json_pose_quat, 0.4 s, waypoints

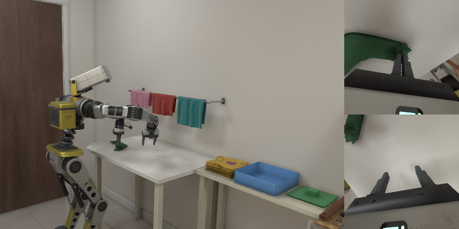R 428 -292 95, 17 39 -91, 91 -42 0, 71. L 344 -36 47, -12 -8 -99, -79 -59 14, 4. Base. Camera -915 -1939 649, 68 72 -16, 73 -68 4
{"right": {"position": [0.428, -0.292, 0.095], "rotation": [0.119, -0.822, -0.527, -0.182], "gripper": 0.071}, "left": {"position": [0.344, -0.036, 0.047], "rotation": [0.062, 0.892, -0.447, -0.034], "gripper": 0.004}, "base": [0.000, 0.000, 0.000]}

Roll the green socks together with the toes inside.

{"right": {"rotation": [0.117, -0.821, -0.528, -0.183]}, "left": {"position": [0.352, -0.029, 0.052], "rotation": [0.124, 0.885, -0.445, -0.065], "gripper": 0.007}}
